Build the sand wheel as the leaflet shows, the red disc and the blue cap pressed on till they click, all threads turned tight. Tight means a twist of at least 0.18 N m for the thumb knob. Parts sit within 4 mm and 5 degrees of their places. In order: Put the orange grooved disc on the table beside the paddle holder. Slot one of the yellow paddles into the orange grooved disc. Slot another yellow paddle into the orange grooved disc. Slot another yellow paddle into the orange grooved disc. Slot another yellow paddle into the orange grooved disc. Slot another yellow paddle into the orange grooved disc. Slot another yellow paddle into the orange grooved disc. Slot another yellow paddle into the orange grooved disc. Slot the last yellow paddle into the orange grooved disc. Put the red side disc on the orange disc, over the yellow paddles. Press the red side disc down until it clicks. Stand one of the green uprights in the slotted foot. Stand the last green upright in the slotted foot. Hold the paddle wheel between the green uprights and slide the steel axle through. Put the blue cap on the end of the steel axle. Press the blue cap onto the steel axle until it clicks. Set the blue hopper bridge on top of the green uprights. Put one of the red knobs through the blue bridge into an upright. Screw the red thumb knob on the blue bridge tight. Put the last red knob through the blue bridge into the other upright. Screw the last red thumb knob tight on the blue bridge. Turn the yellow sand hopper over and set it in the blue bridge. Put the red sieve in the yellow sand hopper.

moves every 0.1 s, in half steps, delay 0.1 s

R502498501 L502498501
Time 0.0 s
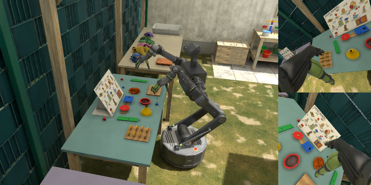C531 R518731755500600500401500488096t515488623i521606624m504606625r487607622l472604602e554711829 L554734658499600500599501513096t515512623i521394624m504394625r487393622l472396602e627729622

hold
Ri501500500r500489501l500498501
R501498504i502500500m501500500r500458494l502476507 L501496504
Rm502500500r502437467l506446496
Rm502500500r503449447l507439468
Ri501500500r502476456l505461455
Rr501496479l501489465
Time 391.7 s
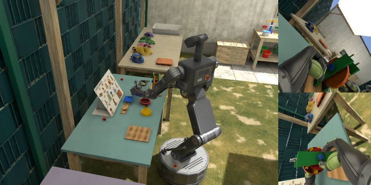C531 R569785788401500516514550585032t515522624i524569625m506569625r490540566l478539559e680764784 L535786792595496531531506405000t521456580i518452625m506456575r490460567l478462560e538766697

R492498500t500504500i500499500m500499500r500499500l501500500
R486498502t499496501i500504501m500503501r500500501
R486498502
R490498501l500500501
R496498499
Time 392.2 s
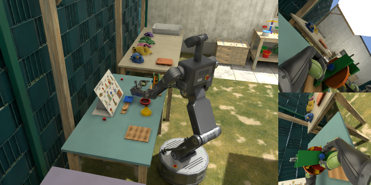C531 R566785788401500516514550585030t515525624i523570626m506570625r490540566l479539559e677764784 L535786792595496531531506405000t521456580i518452625m506456575r490460567l478462560e538766697

hold
hold
Rt500506500i500494500m500495500
hold
Rt500506500i500493500m500495500
Rt500505500i500493500m500495500
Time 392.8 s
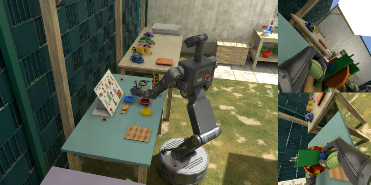C531 R565785788401500516514550585022t515529624i523565626m506566625r490540566l479539560e677764784 L535786792595496531531506405000t521456580i518452625m506456575r490460567l478462560e538766697

Rt500504500i500493500m500495500
Rt500499500i500498499m500495500
Rm500495500
Rm500494500
Rt501507498i500496499m500499499
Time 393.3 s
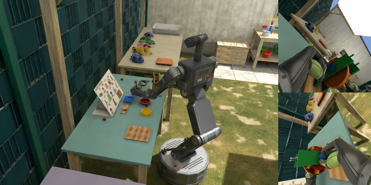C531 R565785789401500516514550585017t514528625i524561625m506559626r490540566l479539560e677764784 L535786792595496531531506405000t521456580i518452625m506456575r490460567l478462560e538766697

Rt501512497i499494499m500499498r500500497l500500498
Rt501513497i499494499m500498498
Rt501509498r500500497l501500497
Rr500500497
Rr500500497l501501498
Rr500500497l500500498
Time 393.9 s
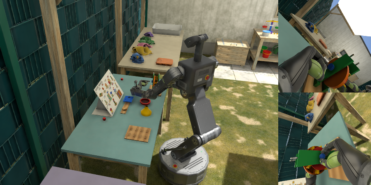C531 R565785788401500516514550585014t514531624i524561626m506560625r490540563l479539557e677764784 L535786792595496531531506405000t521456580i518452625m506456575r490460567l478462560e538766697

hold
Rr500501497l500500498
R504498499
hold
R506498498r500501499l500501499
R505498497
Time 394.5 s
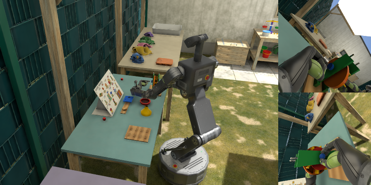C531 R565785789401500516514550585014t514531624i524561626m506560625r490541558l479540553e677764784 L535786792595496531531506405000t521456580i518452625m506456575r490460567l478462560e538766697

R505498497
R506498498
hold
hold
hold
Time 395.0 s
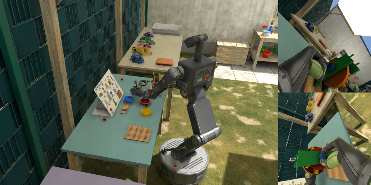C531 R566785788401500516514550585014t514531624i524561626m506560625r490542558l478541553e678764783 L535786792595496531531506405000t521456580i518452625m506456575r490460567l478462560e538766697

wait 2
R503498497 L506498500501502502500
R506498498 L513498501
R514498496 L515496500500502500500
R520498497 L515496500500502500500
R529498494
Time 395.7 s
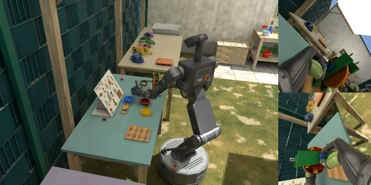C531 R568785788401500516514550585014t514531624i524561626m506560625r490542558l478541553e679764783 L537786792596497529529506405000t521456580i518452625m506456575r490460567l478462560e539767697

R535498493
R537498492 L501498498
R535498493e528490505
R528498495
R518498497t501507499i499493498m500497499
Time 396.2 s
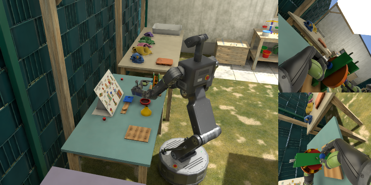C531 R577785786401500516514550585014t514531624i524561626m506560625r490542558l478541553e687762784 L538786792596497529529506404000t521456580i518452625m506456575r490460567l478462560e539767697

R510498497
hold
hold
hold
hold
R498500501
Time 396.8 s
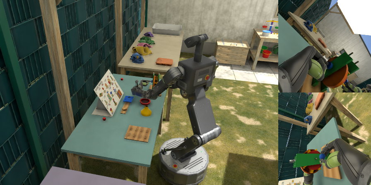C531 R579785786401500516514550585014t514530625i524559626m507559625r490542558l478541553e689762784 L538786792596497529529506405000t521456580i518452625m506456575r490460567l478462560e539767697

R496500499 L504498499
R490498501 L508498498
R486498502 L510498497500502500500
R482498503501500502500 L507496496
R482498501 L505496497
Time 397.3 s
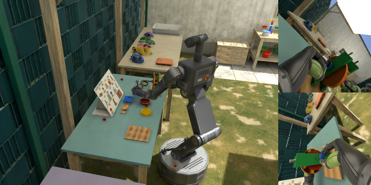C531 R576785787401500517514550585014t514530625i524559626m507559625r490542558l478541553e687762784 L539786792596497528528506404000t521456580i518452625m506456575r490460567l478462560e539767696

R482498501501502502500 L505498497i499500500
R482498503 L504498499
R484496502
R484498502
R488498501i499495498m500499499
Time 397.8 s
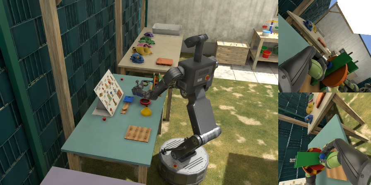C531 R571785788402499517514550585014t514530625i524559626m507559625r490542558l478541553e682764783 L540786792596497528528506404000t521456580i517452625m506456575r490460567l478462560e539768696

R494498500501500502500
hold
hold
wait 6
Rt502508498
hold
